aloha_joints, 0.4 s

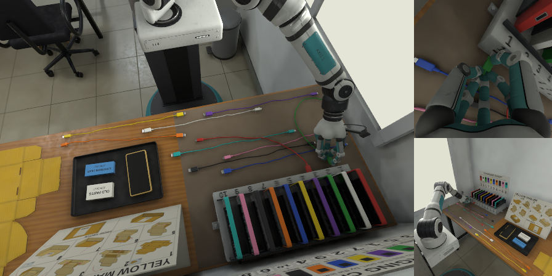R joints -47 66 61 -53 37 -167, 689 495 843, 63 -2 -77, -24 -96 -17, 3, tips 0 -11 145, 35 -13 146, 11 8 145, 2 4 148, -6 -2 150. Torso joints 675. Base. Camera 843 25 1599, -38 6 -92, 20 98 -2
[-0.816, 1.145, 1.072, -0.919, 0.644, -2.910, 0.02, 0.000, -0.011, 0.145, 0.035, -0.013, 0.146, 0.011, 0.008, 0.145, 0.002, 0.004, 0.148, -0.006, -0.002, 0.150, 0.675, 0.000, 0.000, 0.000]

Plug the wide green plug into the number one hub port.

[-0.818, 1.143, 1.077, -0.921, 0.644, -2.907, 0.00, 0.000, -0.002, 0.141, 0.023, -0.008, 0.141, 0.001, 0.001, 0.138, 0.009, -0.012, 0.138, 0.014, 0.005, 0.139, 0.675, 0.000, 0.000, 0.000]
